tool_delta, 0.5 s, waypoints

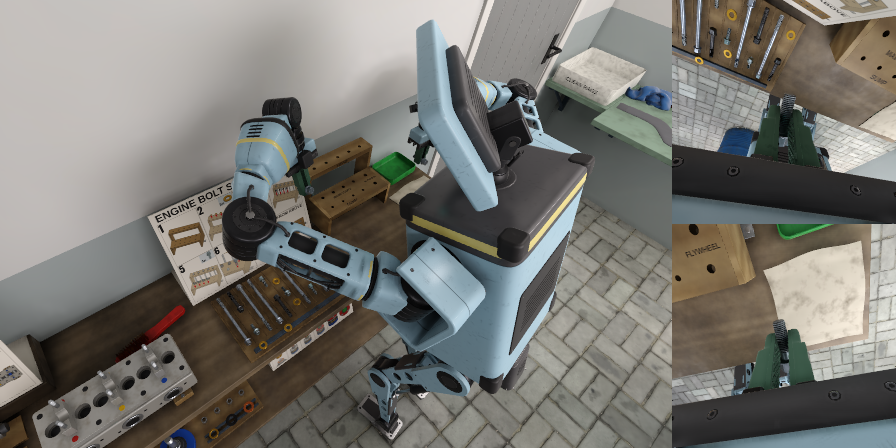R 320 784 955, 0 100 0, 78 0 63, 10. L -34 714 723, 26 95 -19, 61 -1 79, 10. Base. Camera 1002, 5 76 65, 100 -7 0

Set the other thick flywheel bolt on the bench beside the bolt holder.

R500499500500500500490 L500499500500500500490 B496449498
